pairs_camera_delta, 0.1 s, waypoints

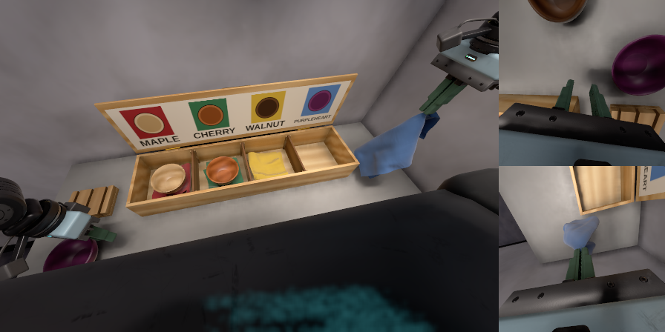R 420 -137 387, 1 57 82, -20 -80 56, 2. L -374 180 426, 18 58 80, -98 1 21, 31. Base. Head -12 55. Camera 550, 0 -57 -82

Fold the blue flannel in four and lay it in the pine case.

R: position x=+0 y=+1 z=-1 rotation rx=+0.0 ry=-0.3 rz=-0.2 grip=-2 | L: position x=+1 y=+0 z=-1 rotation rx=+0.1 ry=+0.1 rz=+0.2 | base forward=-59 left=+5 turn_left=+0.0 | head pan=-0.5 tilt=-0.4
